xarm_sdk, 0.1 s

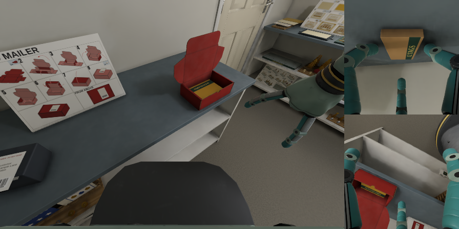R 353 -309 975, 26 0 -97, -48 86 -13, 142, tips 0 -82 147, 71 41 147, -71 41 147. L 368 848 831, 60 22 -77, -65 69 -32, 87, tips 0 51 147, 44 -26 146, -45 -26 146. Base. Head 0 49. Camera 101 0 1270, 66 0 -75, 0 -100 0
right.set_servo_cartesian([353.1, -309.0, 975.1, -172.2, 12.9, -149.0])
right.set_gripper_position(850)
right.move_thumb(0.0, -82.2, 146.7)
right.move_index(70.9, 41.3, 147.1)
right.move_middle(-70.7, 41.3, 146.9)
left.set_servo_cartesian([368.2, 848.2, 830.7, -157.5, 34.0, -123.4])
left.set_gripper_position(520)
left.move_thumb(0.0, 51.0, 146.6)
left.move_index(44.5, -26.5, 146.5)
left.move_middle(-44.7, -26.0, 146.4)
base.move(0.0, 0.0, 0.0)
head.move(0.1, 48.6)

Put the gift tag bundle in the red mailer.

right.set_servo_cartesian([353.4, -308.7, 975.0, -172.1, 12.8, -149.0])
right.move_thumb(0.0, -82.8, 146.3)
right.move_index(71.3, 41.6, 146.7)
right.move_middle(-70.6, 41.0, 147.1)
left.set_servo_cartesian([368.2, 847.8, 826.5, -157.4, 33.8, -123.3])
left.set_gripper_position(528)
left.move_thumb(0.0, 51.9, 146.8)
left.move_index(44.9, -26.5, 146.7)
left.move_middle(-44.0, -25.8, 146.7)
base.move(0.0, 0.1, 0.0)
